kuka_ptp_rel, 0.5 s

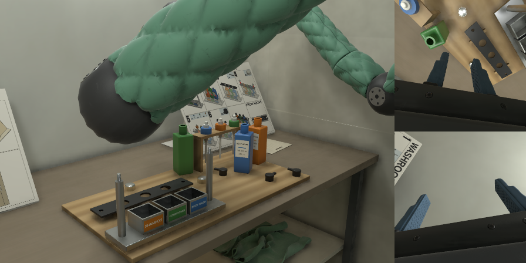R joints 33 11 11 93 66 -80 19, 937 -290 466, 60 76 -25, -18 44 88, 110. L joints 45 27 -54 98 51 -104 88, 766 83 229, 0 0 -100, -57 82 0, 38. Torso joints 945. Base. Camera 7 753 444, 69 -67 -28, -70 -72 0

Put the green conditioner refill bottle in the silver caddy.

R: PTP_REL {A1 -0.01, A2 0.00, A3 -0.03, A4 0.08, A5 -0.03, A6 -0.01, A7 0.05}
L: PTP_REL {A1 0.52, A2 -6.93, A3 -1.22, A4 -5.18, A5 -3.44, A6 -0.04, A7 5.40}
SET_base({forward -0.1, left 0.2, turn_left 0.06})
